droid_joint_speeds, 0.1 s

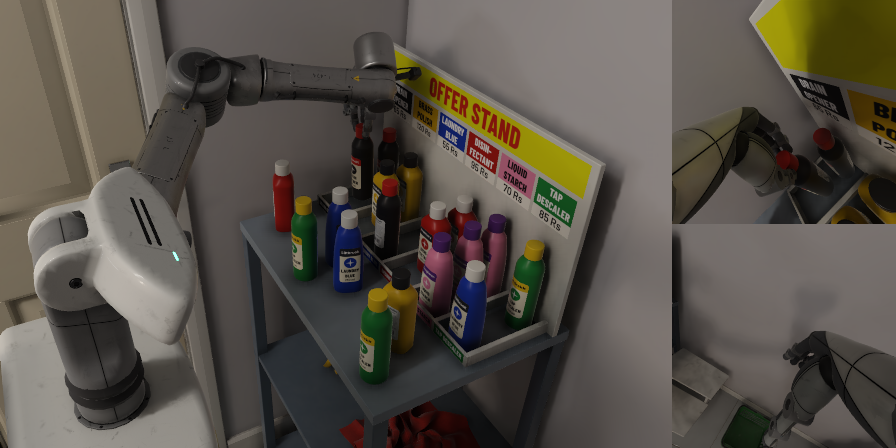R joints 16 127 15 104 120 -74 26, 490 -464 435, 0 0 -100, 100 0 0, 104, tips 9 -10 133, 25 112 135, 7 113 135, -11 113 131. L joints 102 79 -109 77 76 -81 97, 685 648 202, 1 1 -100, -20 -98 -1, 22, tips 15 -31 134, 26 -69 134, 6 -70 135, -11 -46 60. Torso joints 653. Base. Camera 68 -439 826, 37 73 -58, 89 -45 0

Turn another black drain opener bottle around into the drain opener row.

[0.00, 0.00, 0.00, 0.00, 0.00, 0.00, 0.00, 0.00, 0.000, 0.000, 0.000, 0.000, 0.000, 0.000, 0.000, 0.000, 0.000, 0.000, 0.000, 0.000, -0.08, -0.01, -0.03, 0.03, -0.02, 0.09, 0.08, 0.93, 0.000, 0.000, 0.000, 0.000, 0.000, 0.000, 0.000, 0.000, 0.000, 0.000, 0.000, 0.000, 0.001, 0.000, 0.000, 0.00]
